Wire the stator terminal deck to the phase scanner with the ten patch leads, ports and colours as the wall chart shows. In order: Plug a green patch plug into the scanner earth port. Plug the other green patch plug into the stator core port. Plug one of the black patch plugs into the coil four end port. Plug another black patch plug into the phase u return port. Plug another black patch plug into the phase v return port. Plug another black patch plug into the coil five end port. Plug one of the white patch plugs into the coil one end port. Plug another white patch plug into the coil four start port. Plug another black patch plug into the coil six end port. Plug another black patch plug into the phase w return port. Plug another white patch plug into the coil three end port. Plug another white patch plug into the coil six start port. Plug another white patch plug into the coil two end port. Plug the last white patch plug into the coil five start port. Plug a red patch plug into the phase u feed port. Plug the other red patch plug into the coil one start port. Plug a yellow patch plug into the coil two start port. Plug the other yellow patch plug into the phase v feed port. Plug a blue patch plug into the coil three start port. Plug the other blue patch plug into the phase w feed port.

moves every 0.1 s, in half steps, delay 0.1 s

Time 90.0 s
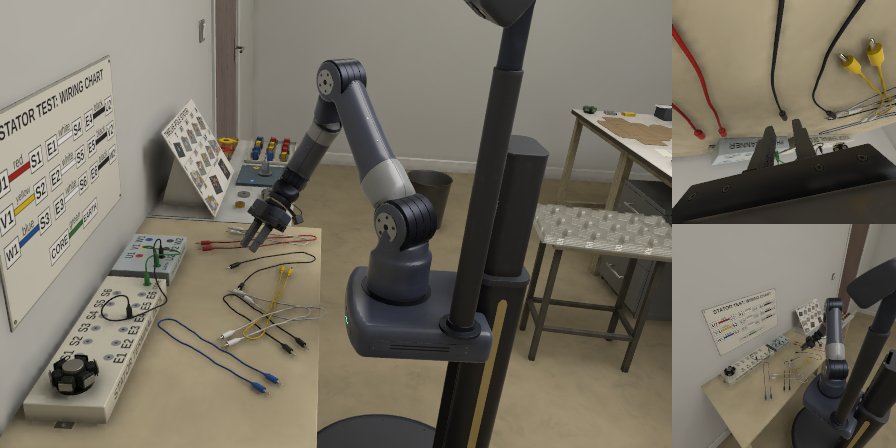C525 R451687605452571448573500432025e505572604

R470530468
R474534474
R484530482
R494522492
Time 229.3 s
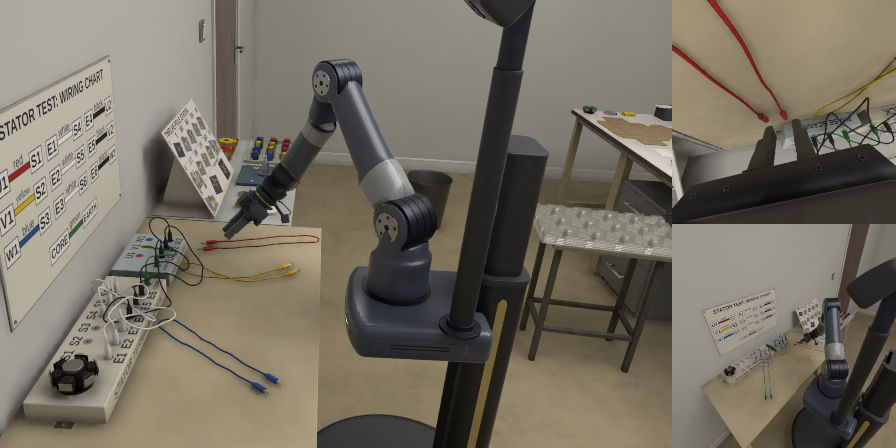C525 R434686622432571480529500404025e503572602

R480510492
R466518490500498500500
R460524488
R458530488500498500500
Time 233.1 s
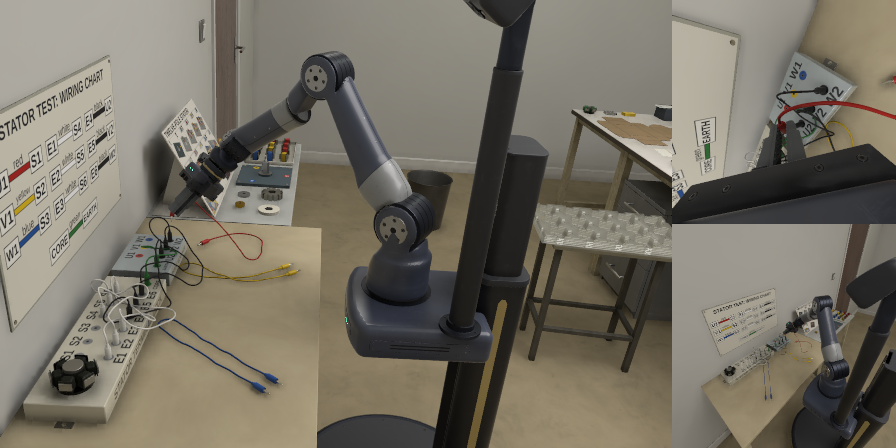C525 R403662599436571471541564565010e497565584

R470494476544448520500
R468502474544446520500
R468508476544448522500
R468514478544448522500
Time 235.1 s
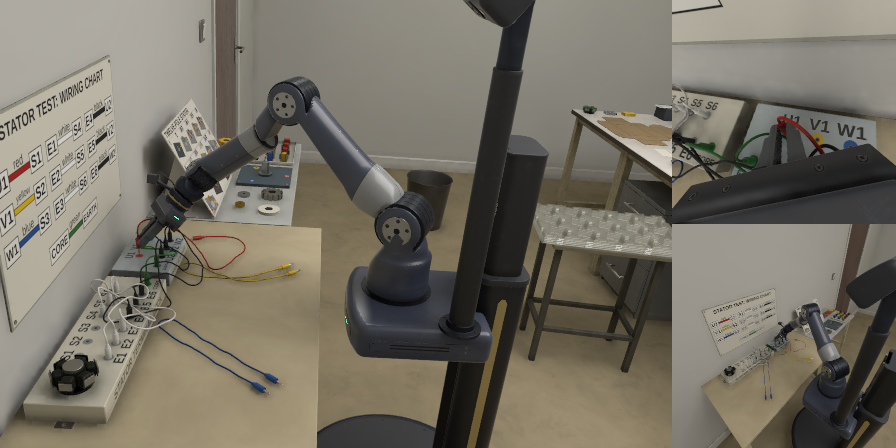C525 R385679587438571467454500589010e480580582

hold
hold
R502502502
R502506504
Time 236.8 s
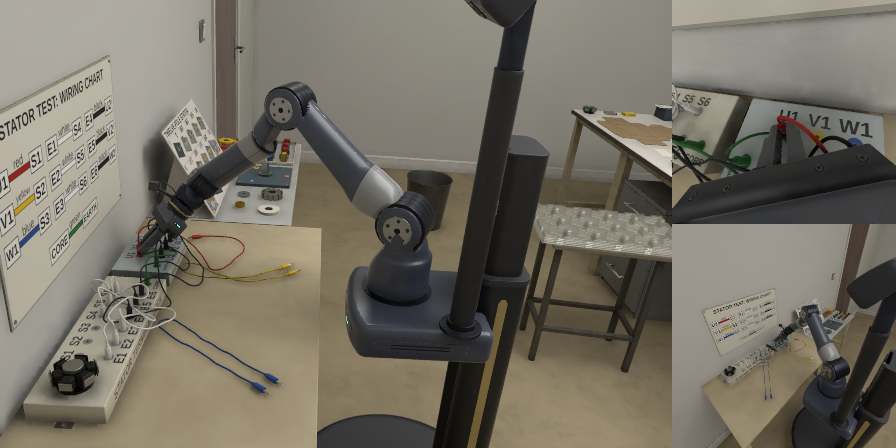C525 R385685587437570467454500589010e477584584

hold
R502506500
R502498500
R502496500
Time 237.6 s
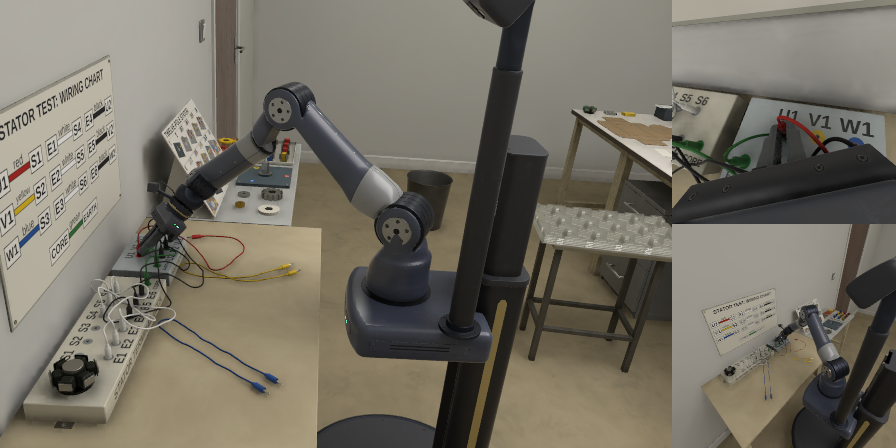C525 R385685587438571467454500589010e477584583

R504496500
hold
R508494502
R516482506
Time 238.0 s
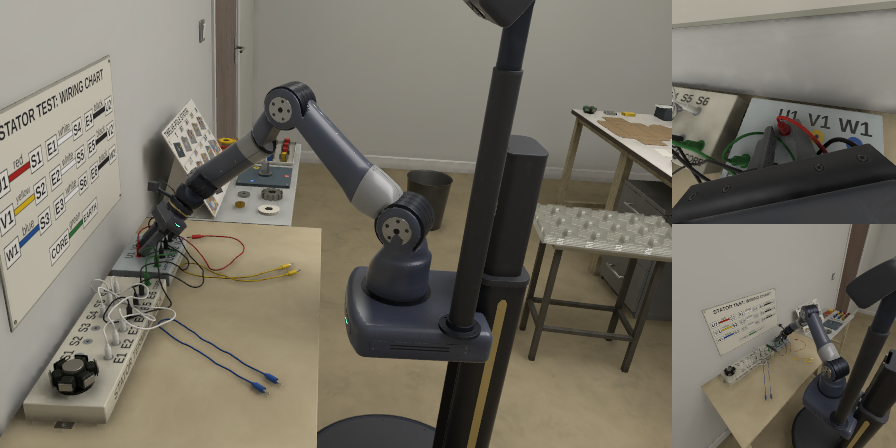C525 R385684588438571467454500589026e478583584

R528466514
R540448520
R546432523496506498500
R544418522486518492500
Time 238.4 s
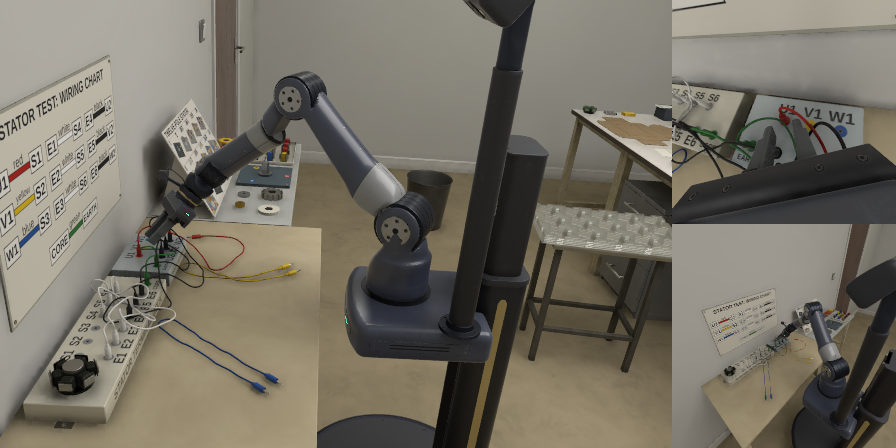C525 R392676591437571467454501589026e483577584

R538422524474530486500
R532440530462542482500
R526466534458548480500
R522482538456550478500
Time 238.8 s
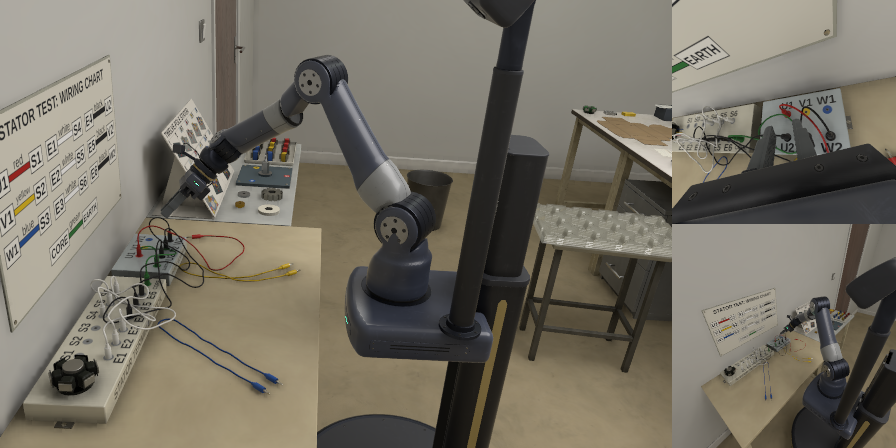C525 R399662596437571468475521595026e494568583

R522490540456550478500
R524494542456552478500
R526496542456552480500
R524498542456552480500
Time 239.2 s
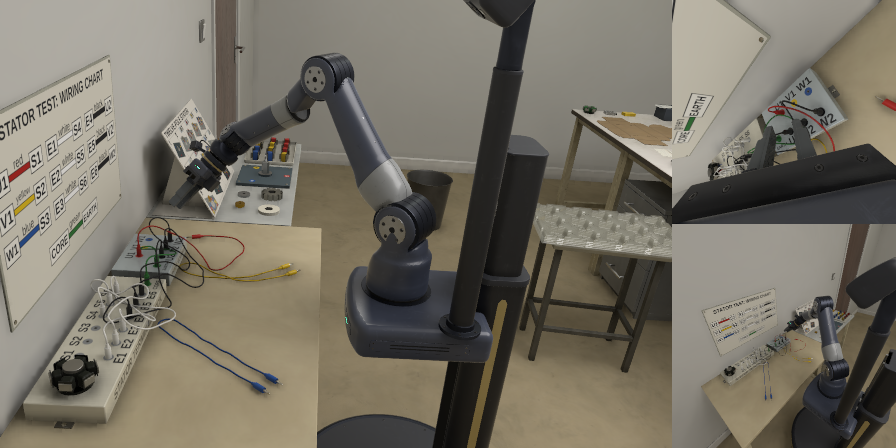C525 R404659606437571469523555580026e497567586

R524498540456550480500
R524498540456550480500
R524500540456550480500
R524500542456552480500
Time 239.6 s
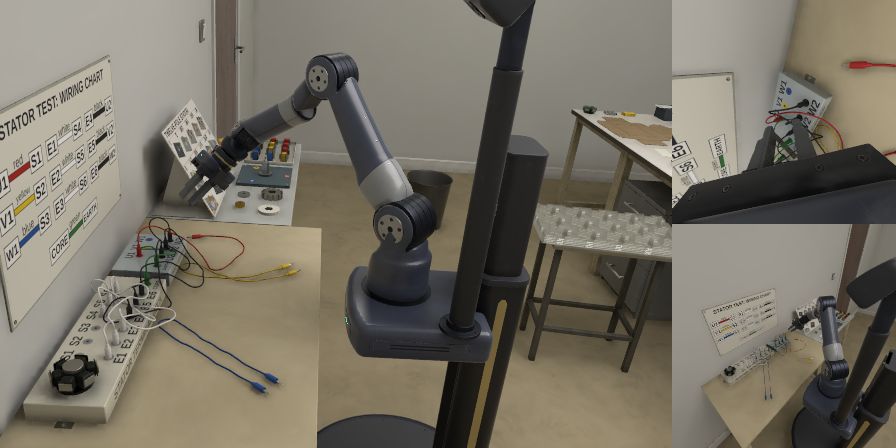C525 R409659615436571470553569549026e500567590

R524502542456552480500
R524504540456550480500
R522512538456550480500
R520520536456552480500
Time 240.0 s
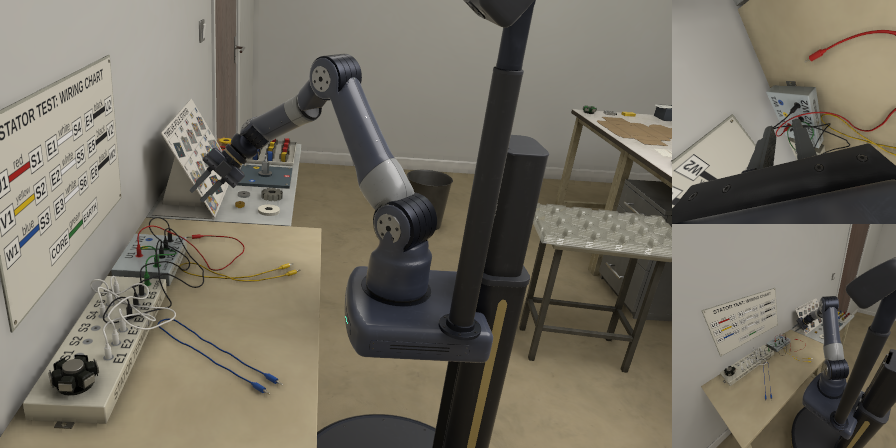C525 R414660624436571471574567499026e502568595

R520526534456552482500
R518530530456550482500
R516536526454550481500
R514538524454552481500
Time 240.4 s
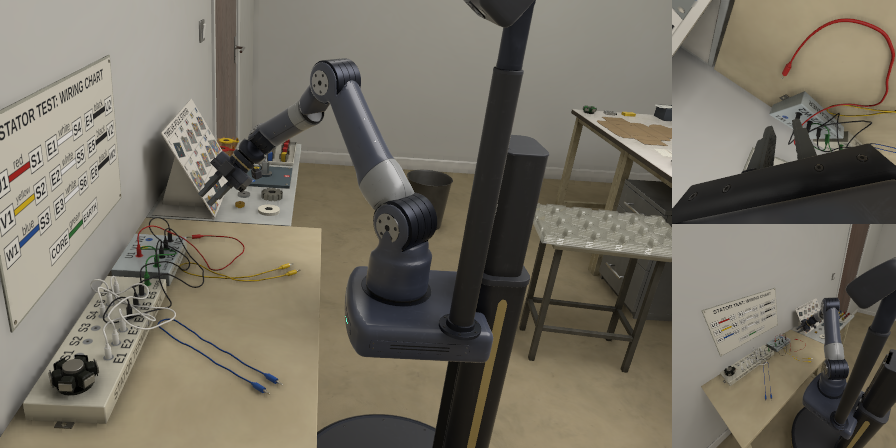C525 R418667632435571472571543444026e502571600

R516542522456550482500
R514546522458548482500
R512550520466540486500
R512550518476528490500
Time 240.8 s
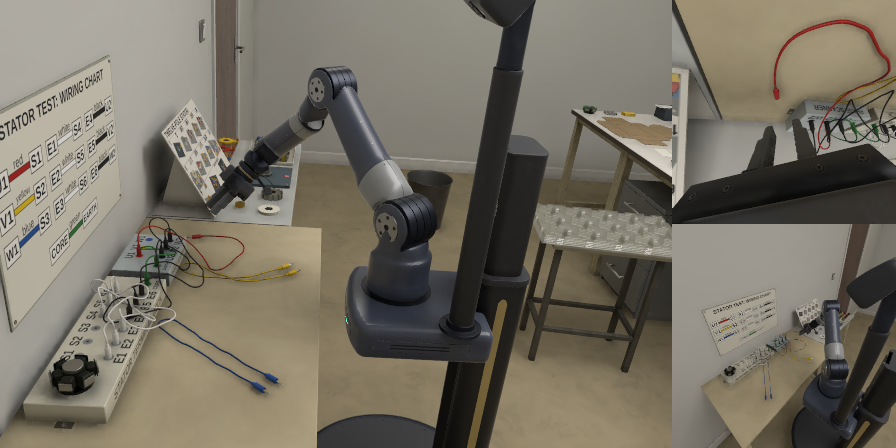C525 R421675637435571473551514415026e501577606

R510542512486516494500
R506528508494506498500
R504516504
R502506502
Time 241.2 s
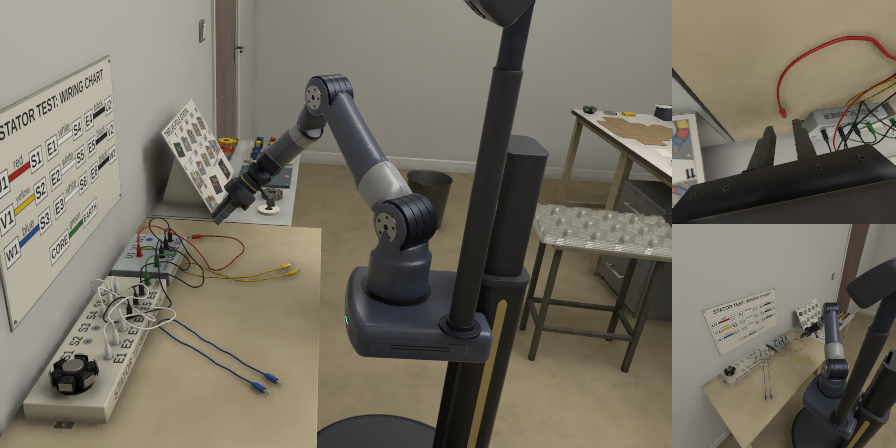C525 R422684640435571473538500408026e499583611

R502502500
hold
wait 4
R500500498
hold
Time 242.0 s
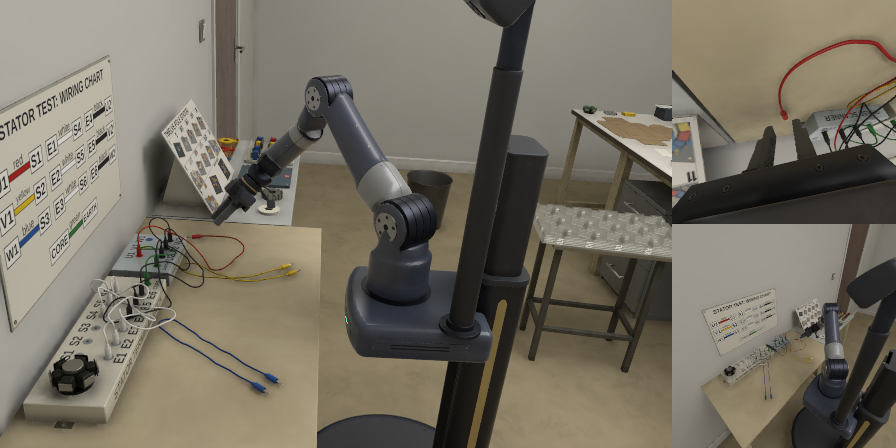C525 R423686641435571473538500408026e499583611

hold
R502498498
hold
R500498498500502500500
R492504496
R482510490
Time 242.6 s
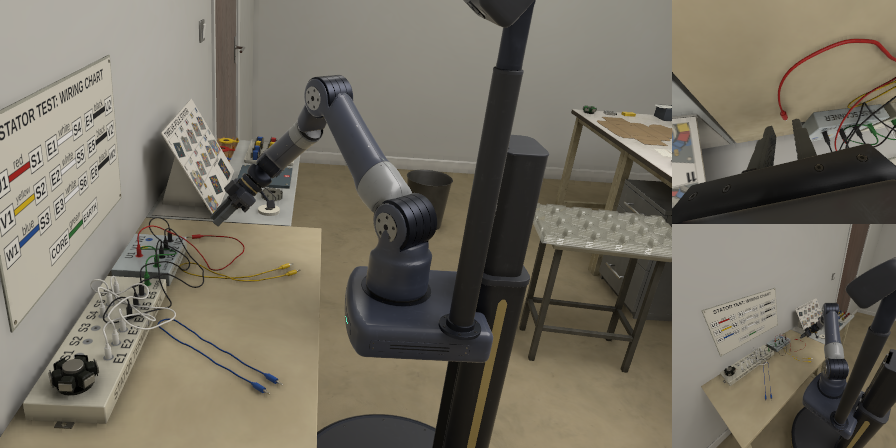C525 R422686640434571473538500407026e499583611

R468518486500502500500
R458524484500504500500
R458530484500504500500
R464532484502504500500
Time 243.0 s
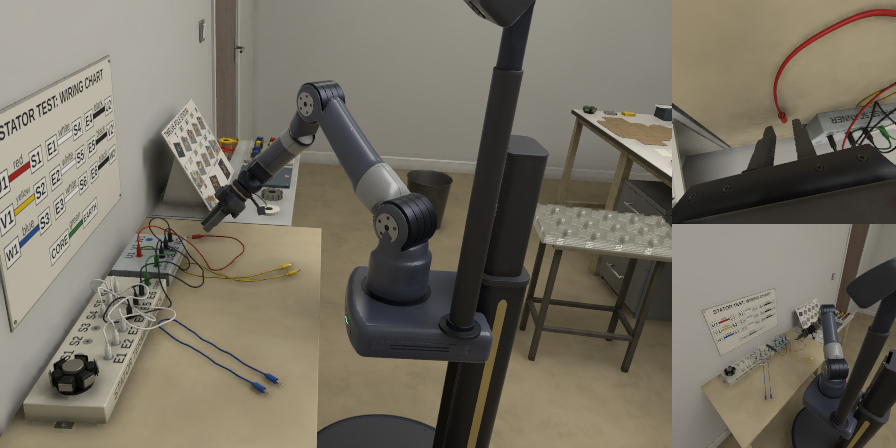C525 R415691637434571474536500407026e494587610

R478528490
R492522496
R500512500
hold
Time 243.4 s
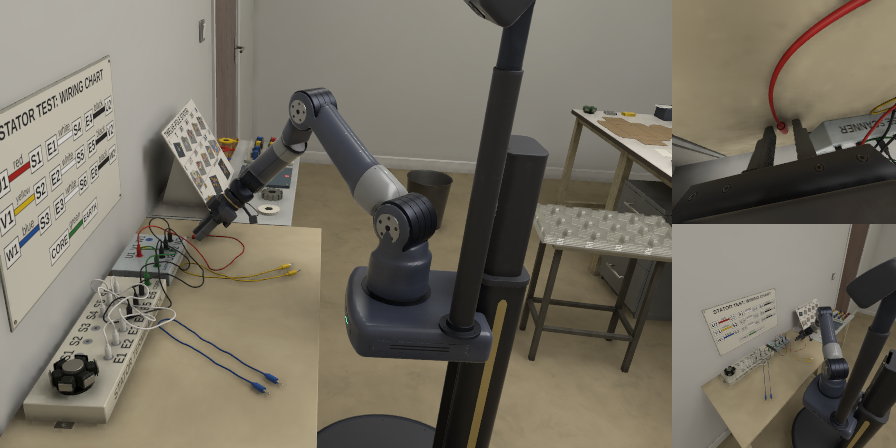C525 R411696636434571476535500406026e490591610

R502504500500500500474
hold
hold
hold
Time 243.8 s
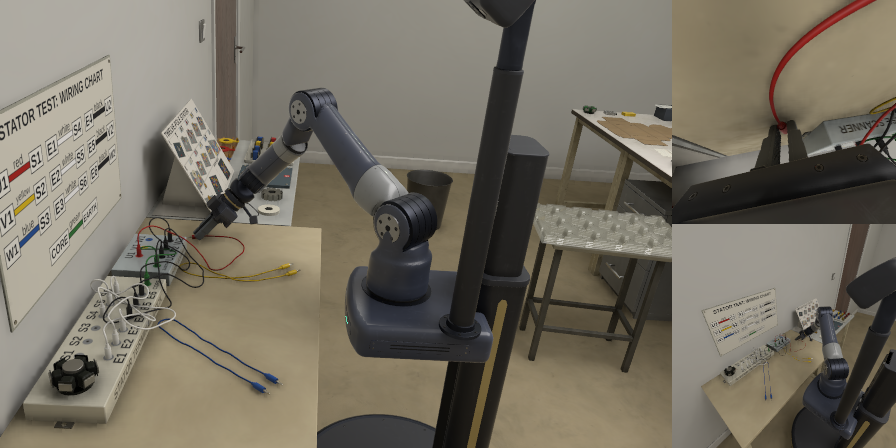C525 R411696636433570475535500406011e490592610

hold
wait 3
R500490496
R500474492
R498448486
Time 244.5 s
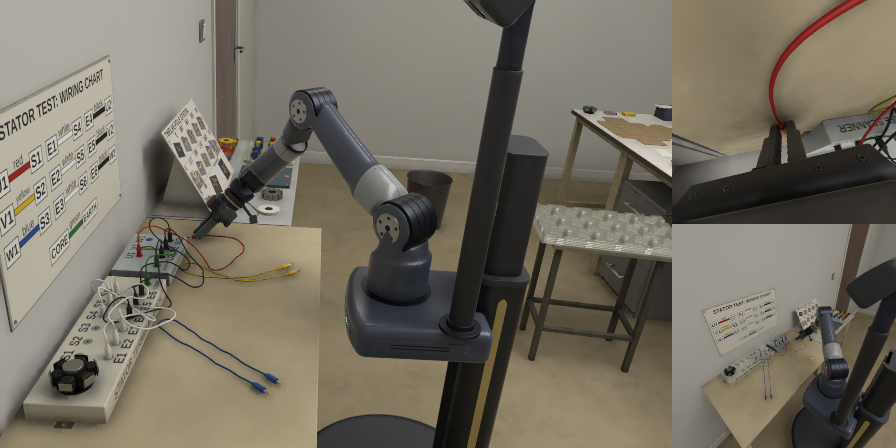C525 R410695635434571476535500406010e490591610

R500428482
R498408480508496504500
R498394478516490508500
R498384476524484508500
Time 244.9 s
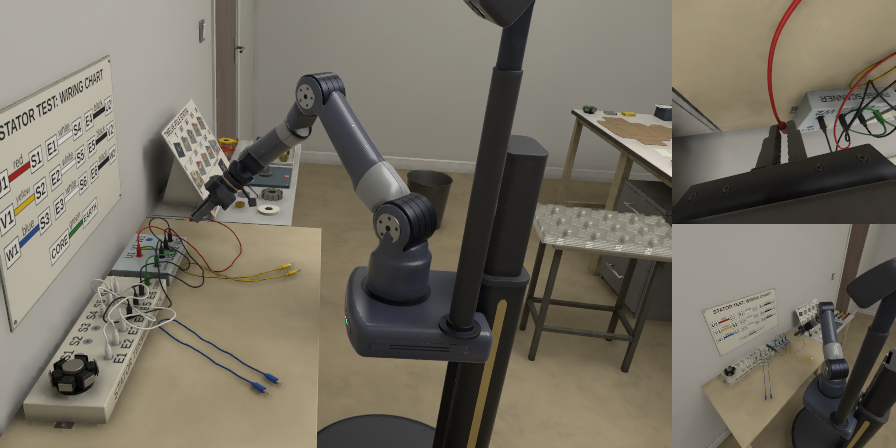C525 R410681632433571477536503407011e494581604

R498384478532480506500
R498386478542474504500
R500384480550470505500
R498386476554468505500
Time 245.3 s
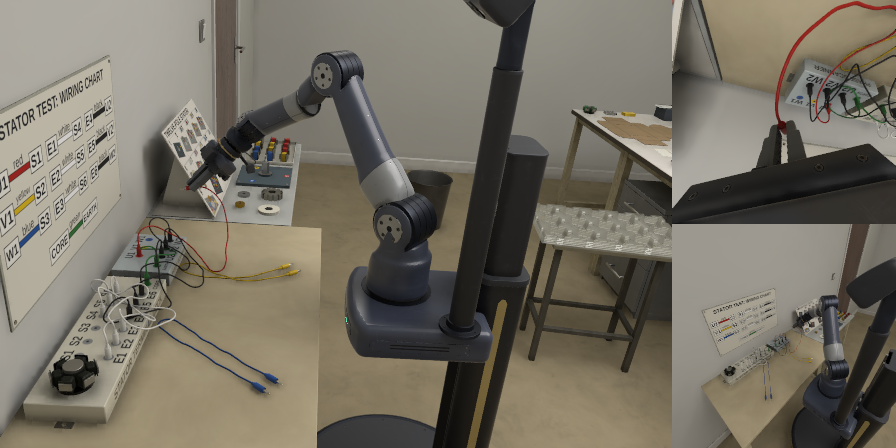C525 R409652627432572486551532420010e503565591

R496386472558468505500
R496388462560466503500
R495394452558464503500
R493404438554464503500
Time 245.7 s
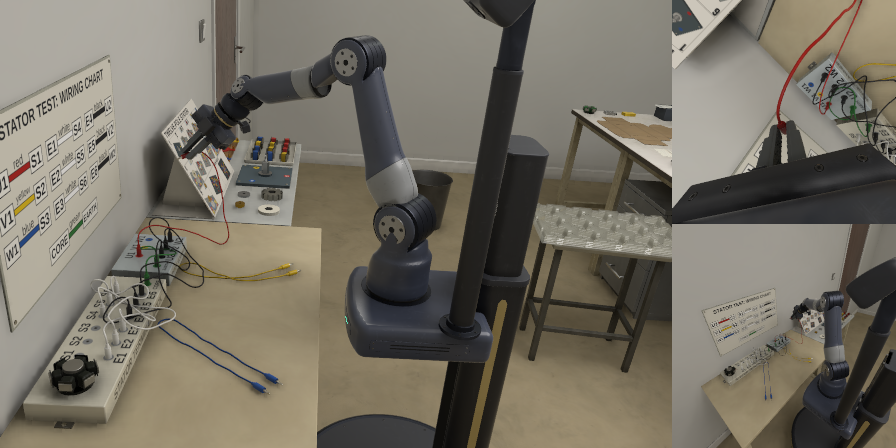C525 R409627619432573501566562457010e513555577

R491416424554462501500
R489432408552460501500
R487448398550458499500
R487464392550456497500
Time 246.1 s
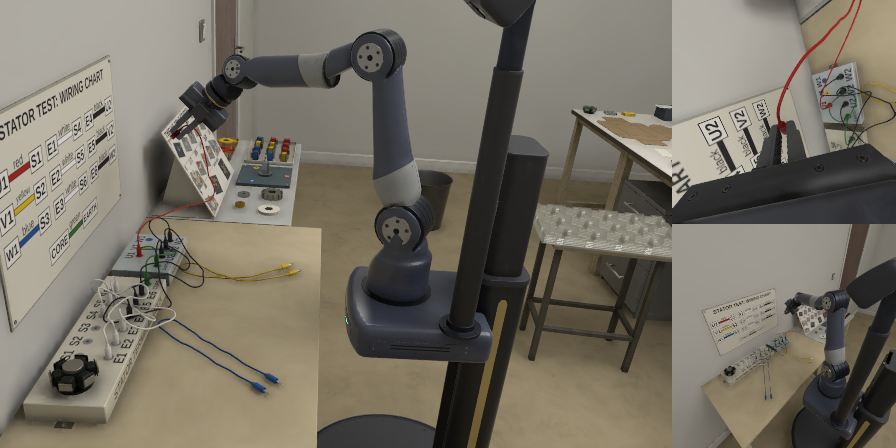C525 R407611604430571510571571500010e522549565

R487480386548454497500
R489496382546452495500
R491506384546452495500
R493516384546452495500
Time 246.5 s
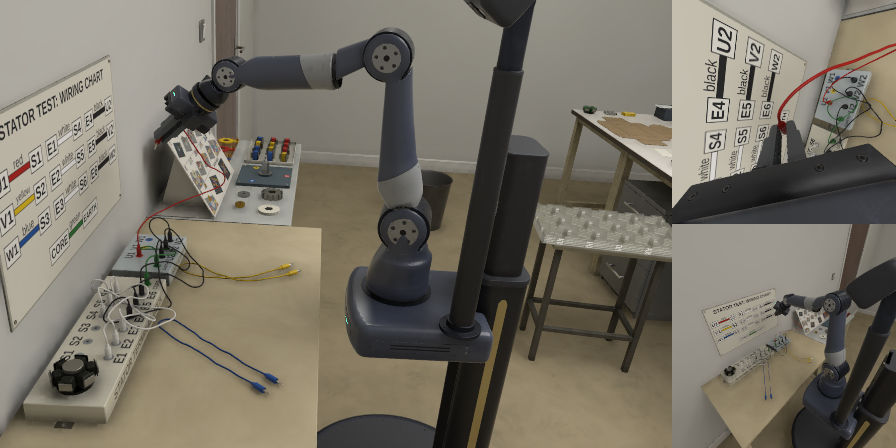C525 R404607579428569511564559549010e527548557

R497522386546452495500
R499528386546452495500
R501534390544452494500
R501540390540454494500
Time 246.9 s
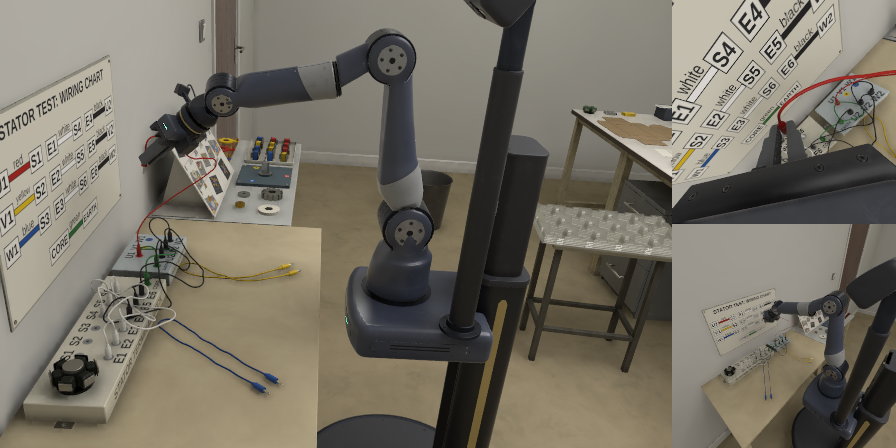C525 R403612550427568509537527589010e526548553

R501544390534458494500
R503546390526462494500
R505548396516468494500
R505544410510478496500
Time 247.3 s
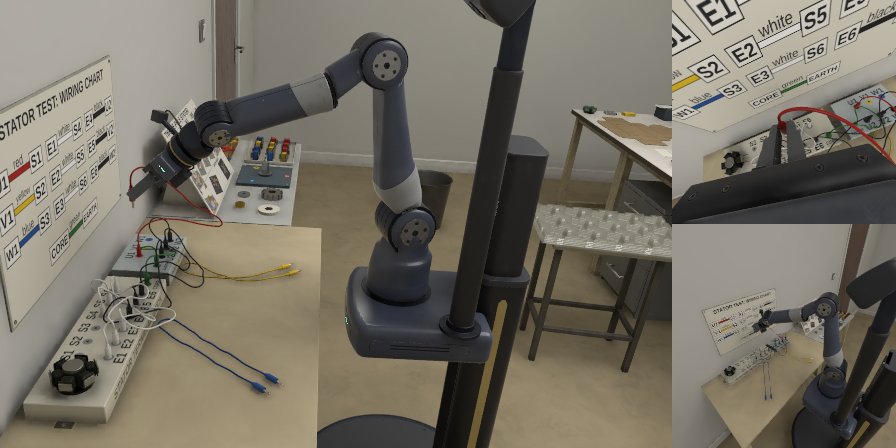C525 R403621528428569505511505599010e521549547

R505536428504488496500
R505528446500494498500
R504518468
R502508484
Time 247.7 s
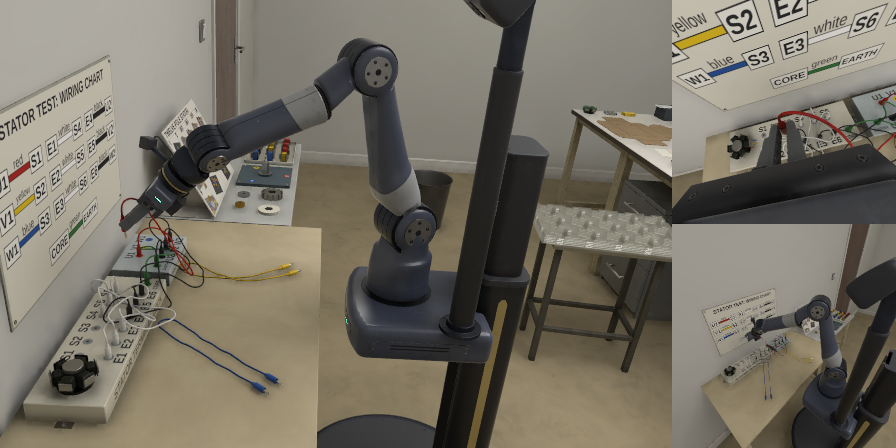C525 R404630510429571500499500600010e516552541

hold
hold
hold
hold
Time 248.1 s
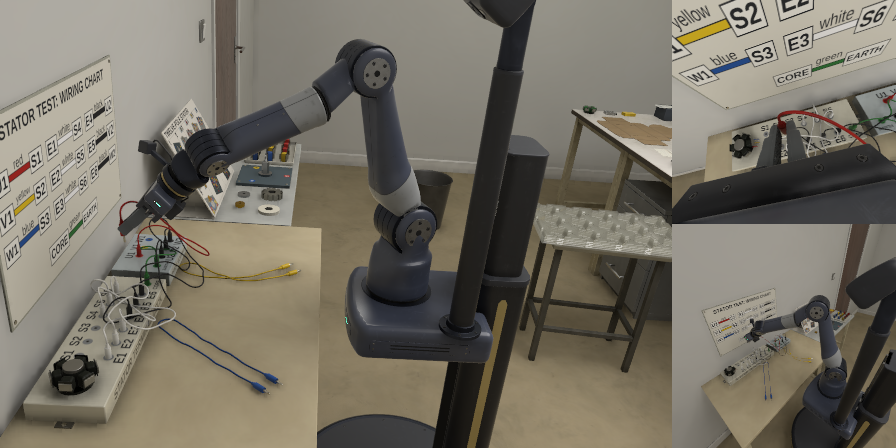C525 R404631509429571500499500600010e515552540

hold
R502500506
hold
R502498504
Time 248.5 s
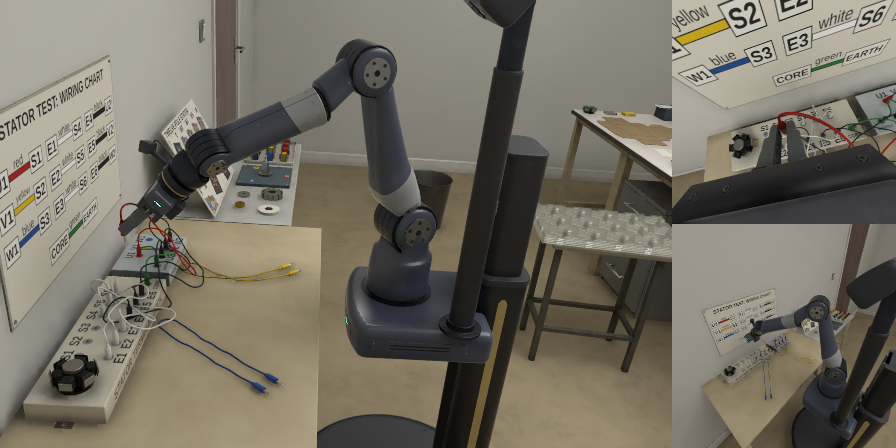C525 R404631509429571500499500600010e515552541

hold
hold
hold
hold
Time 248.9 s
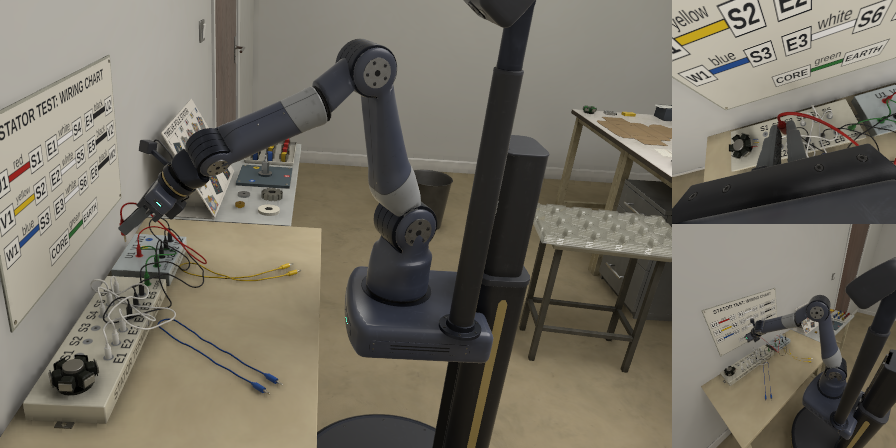C525 R404631510429571500500500600010e515552541

R502500500
R500510494
R500524484
R504542468502496496500
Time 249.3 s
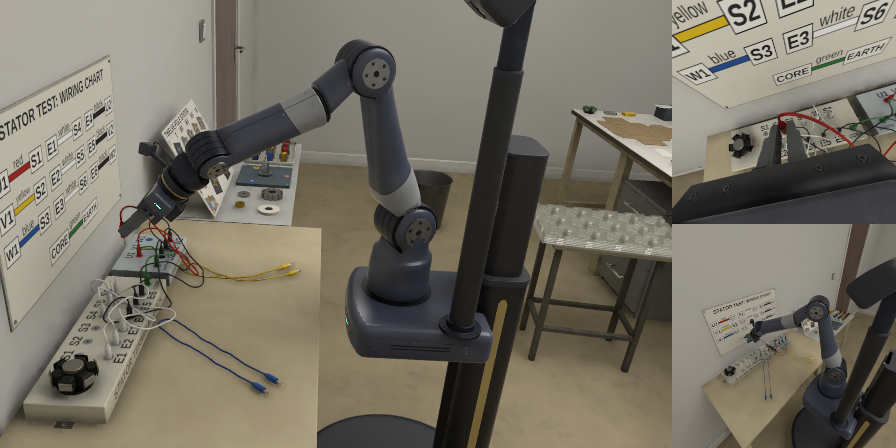C525 R404632508429571500500500600010e514552540

R512556456504494494500
R519570444504492494500
R519576436504492494500
R505578436502494496500
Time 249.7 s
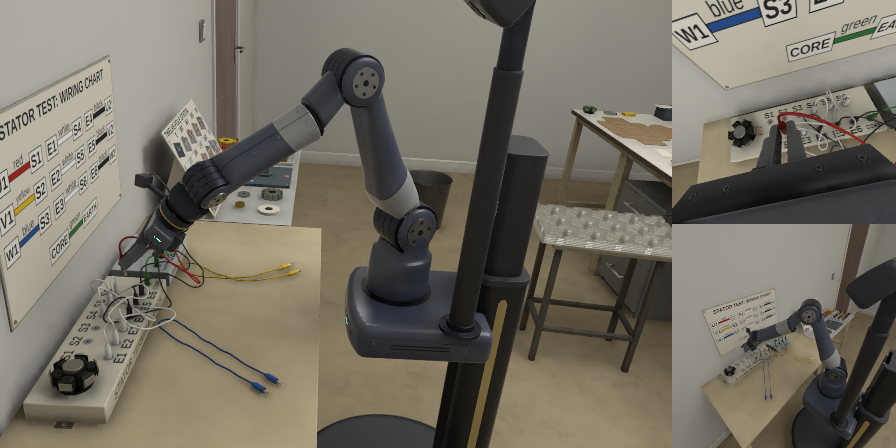C525 R406644499432573499496497600010e509556534

R483576444
R450566459496502504500
R424556475494506510500
R422554487494508510500
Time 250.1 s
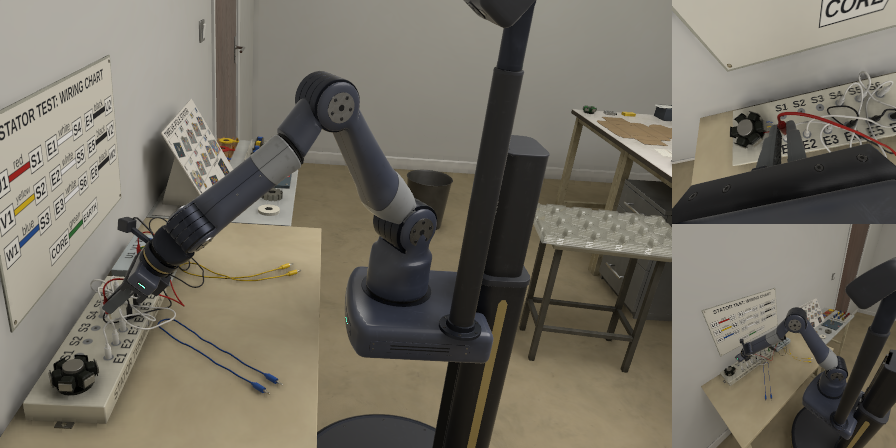C525 R399662486432573498495498600010e498565524

R434554495496508506500
R456552500
R478546504
R492530504
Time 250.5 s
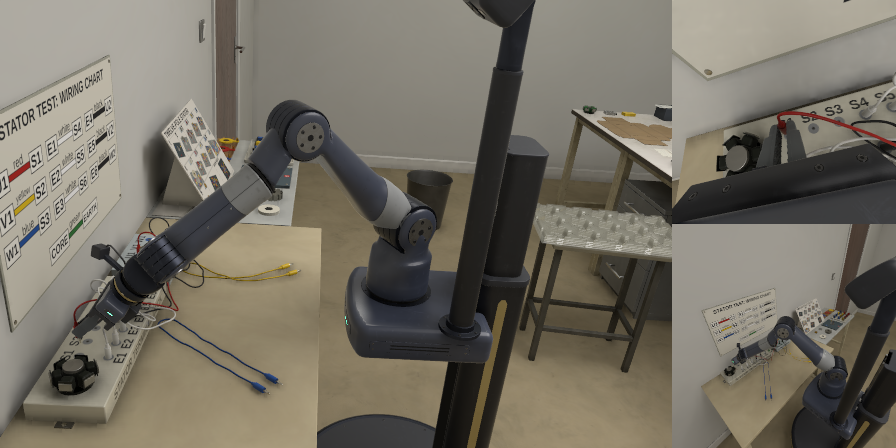C525 R387675484429571500499500600010e485578518

R496518504
R500510504
hold
R502498502
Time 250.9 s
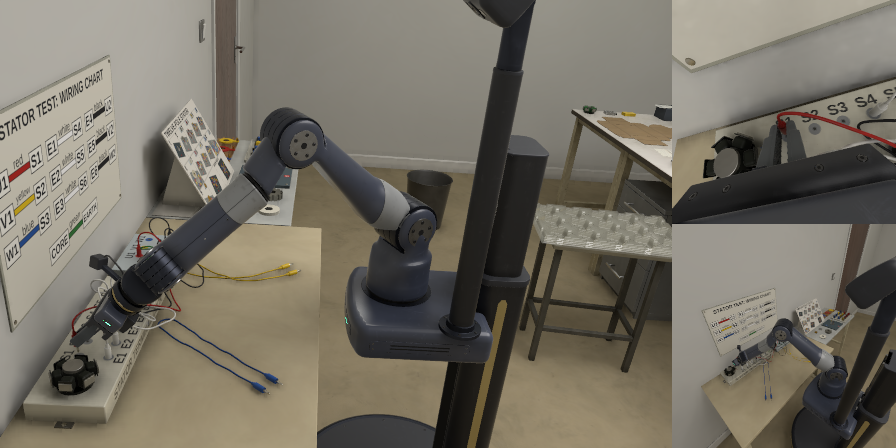C525 R386679485429571500499500600010e482582518

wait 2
R504500502
R504502500
R506504498
R506504500
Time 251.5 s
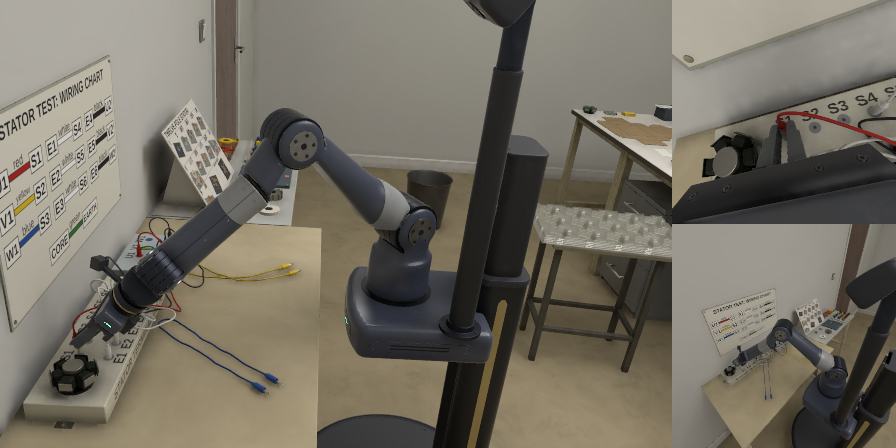C525 R386680484429571499499500600010e482582517

R504506502
R502508502
R502508502
R502512502
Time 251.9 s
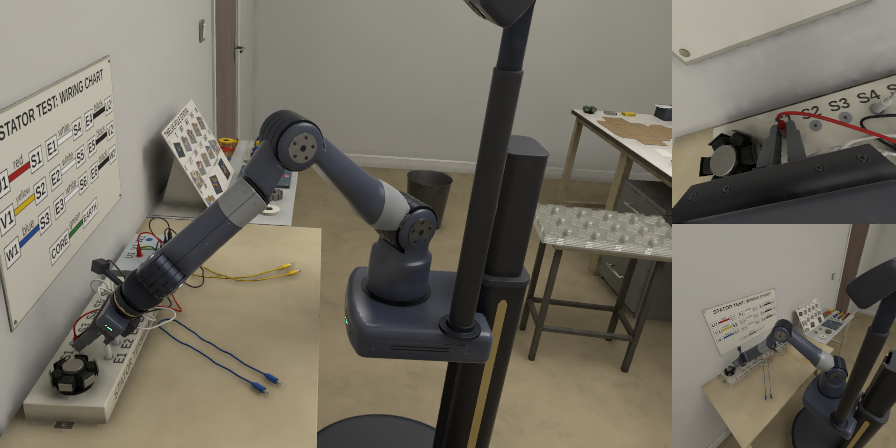C525 R386681484429570499499500600010e482583517

hold
hold
hold
R504512502
R504522502
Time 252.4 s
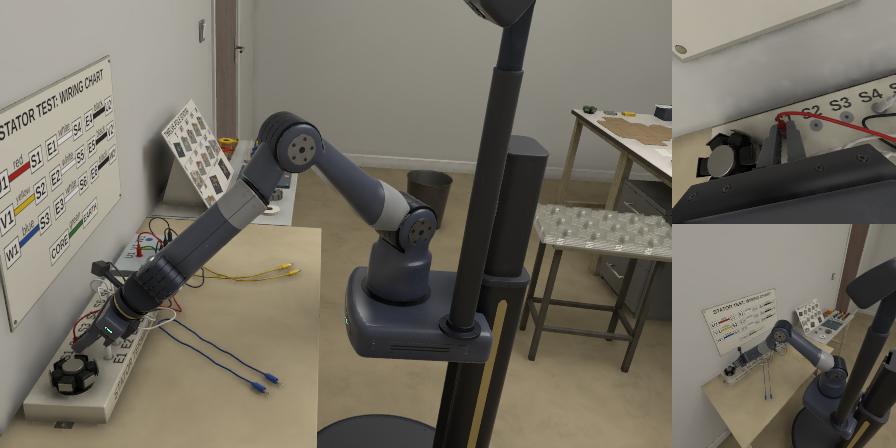C525 R386682484429570499499500600010e482584517

R504526502
R504528502
R504530502
hold
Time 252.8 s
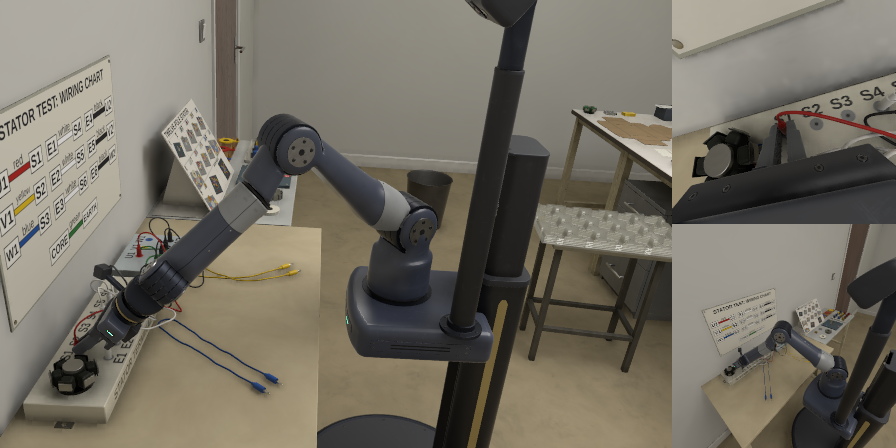C525 R386683484427569499499500600010e481585516

hold
R504512504
R504500504500500494510
R504498502500500494505
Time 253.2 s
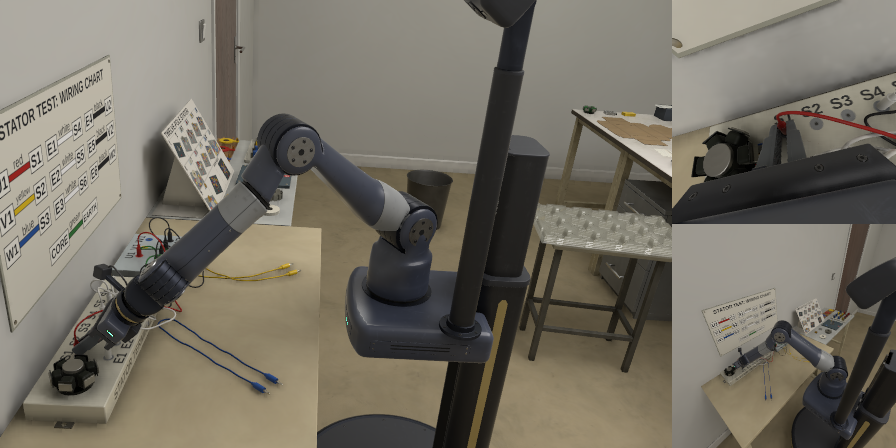C525 R386684484428569499499500600010e481585516

R502496502
hold
hold
hold
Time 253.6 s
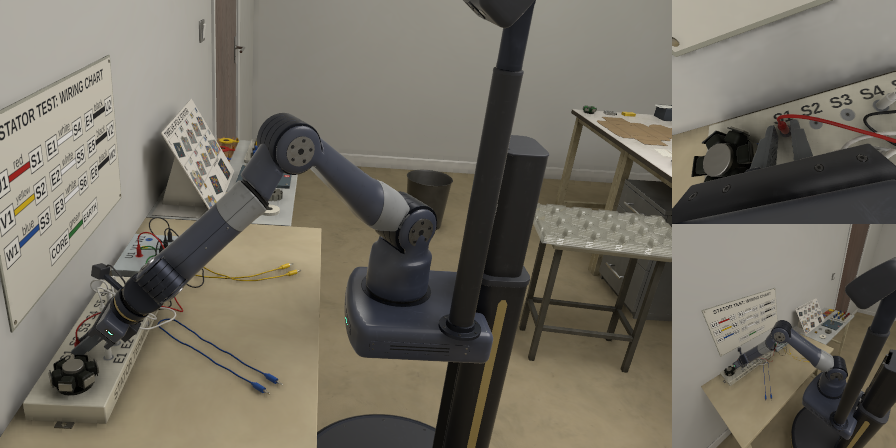C525 R387684484429571499499500600020e481584516

hold
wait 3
R502498502500500502484
hold
hold
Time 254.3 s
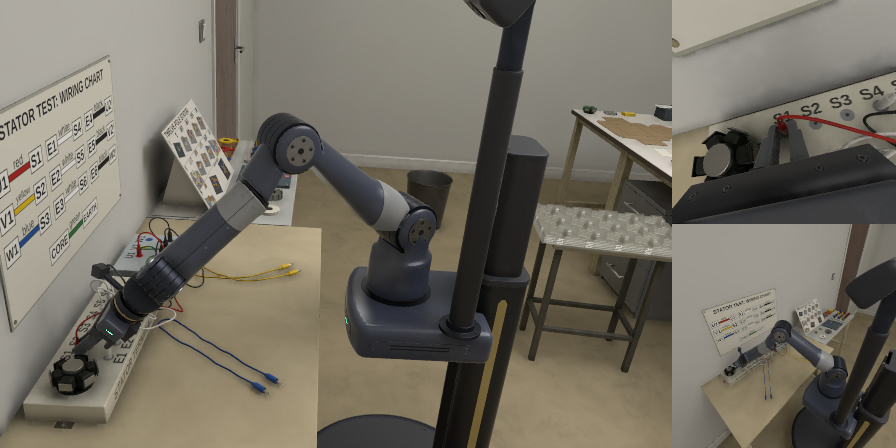C525 R387684484429571499499500600011e481584516

R502498502
hold
hold
R502504502
R502510502
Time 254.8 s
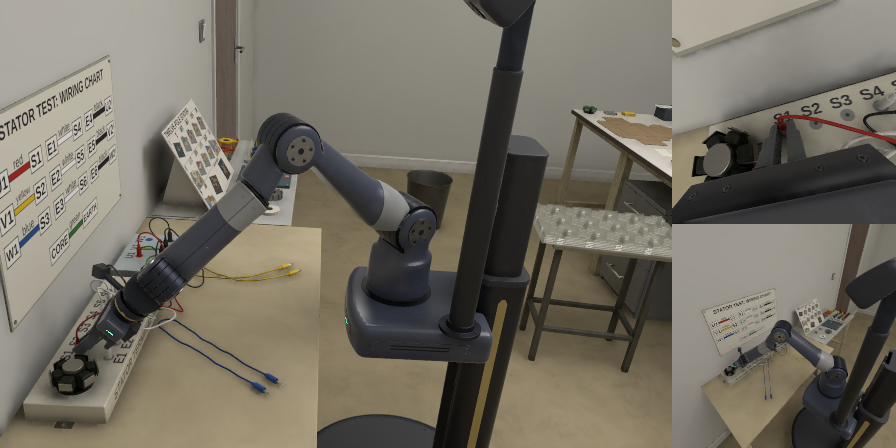C525 R387684484429570499499500600010e481584516

R502518502
R502526502
hold
hold
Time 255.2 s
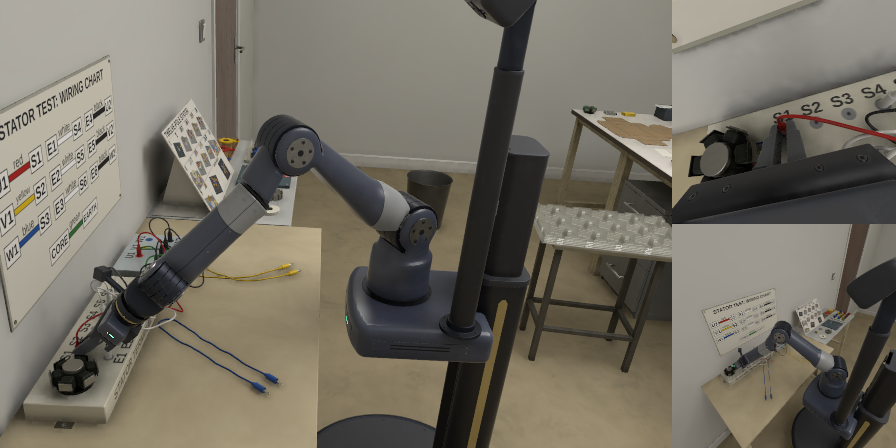C525 R387685484428570499499500600010e481585516

hold
R502506502
R502498502
R502496502
hold
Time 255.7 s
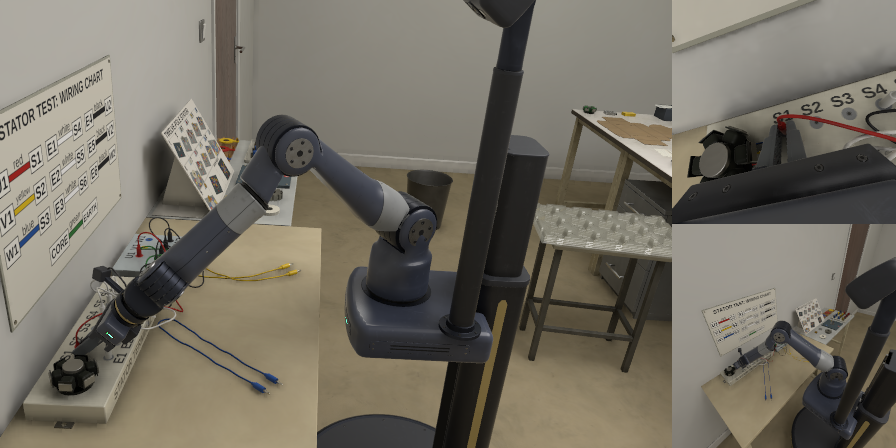C525 R387685484429570499499500600010e481585516

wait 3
R504494502
hold
hold
R504494502500502500515
